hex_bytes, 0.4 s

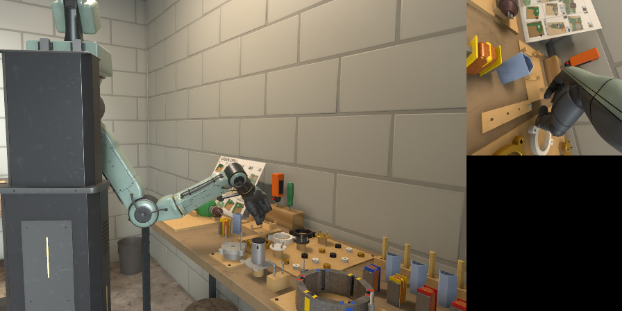R 123 380 1252, 43 90 -6, 26 -6 96, 9, tips 22 36 128, 24 76 130, 7 53 90, -14 48 80. Base. Camera 431, 0 9 100, 100 -1 0

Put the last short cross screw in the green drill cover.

8BB7E398080480A7FDEB0800800800800800800800800800800800800800800800
